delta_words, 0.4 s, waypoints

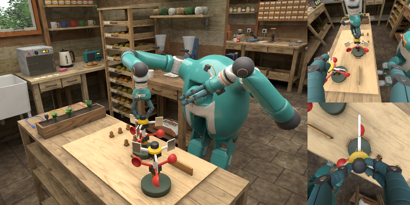R -71 484 1070, 0 100 -2, -98 1 21, 23, tips 0 -21 145, 12 20 146, -12 19 146. L 157 332 899, -61 62 49, 69 11 71, 126, tips 0 75 145, 12 -74 147, -12 -74 147. Base. Camera 715, -1 36 93, 100 3 0

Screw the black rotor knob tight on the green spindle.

R right 0 cw 41 tipright 1 close 15t500511496i500492498m500492497 L right 0 tipaway 0 B500500500
